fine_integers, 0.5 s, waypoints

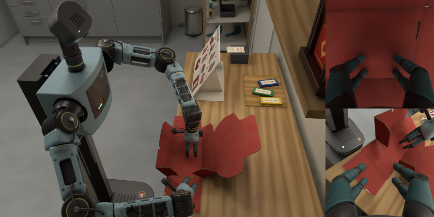R 460 -228 84, -8 66 -75, 59 64 49, 57, tips 19 -37 132, 19 36 131, -19 36 131, -19 -36 131. L 475 47 17, 0 0 -100, -1 100 0, 61, tips 19 37 131, 19 -40 131, -19 -37 131, -19 38 131. Base. Camera 549 -808 1033, -17 73 -66, 98 16 -8
45992,-22843,8359,-8019,-25721,-9260,5668,1859,-3657,13152,1857,3631,13149,-1857,3626,13136,-1857,-3647,13113,47526,4653,1724,-165,31388,-29,6068,1861,3709,13103,1857,-3980,13137,-1857,-3680,13114,-1857,3803,13112,0,0,0

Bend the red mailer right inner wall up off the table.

46138,-25323,5331,-547,-29403,-9451,5799,1859,-3693,13153,1857,3711,13154,-1857,3709,13139,-1857,-3745,13116,47417,4866,834,-160,31374,7,6346,1863,4051,13143,1857,-3869,13147,-1857,-3698,13154,-1857,3505,13110,11,-11,-2
